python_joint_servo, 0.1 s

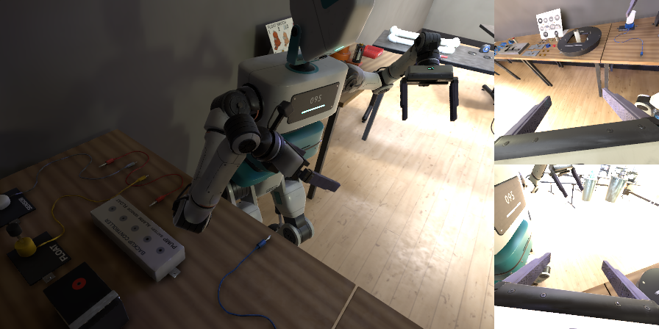R joints 37 42 14 128 -68 106 -14, 336 -175 289, 15 80 -58, 99 -17 3, 128. L joints -12 71 61 132 -68 89 -14, 359 309 311, 59 -49 -65, -73 -66 -17, 128. Torso joints 310. Base. Camera 683 -680 762, -60 49 -63, 59 81 7
right.servo_j([0.637, 0.727, 0.240, 2.237, -1.179, 1.854, -0.252])
right.gripper.move(0.128)
left.servo_j([-0.204, 1.237, 1.067, 2.296, -1.195, 1.545, -0.236])
left.gripper.move(0.128)
torso.move(0.310)
base.move(0.000, 0.000, 0.000)

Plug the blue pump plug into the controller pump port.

base.move(0.000, 0.000, -0.055)
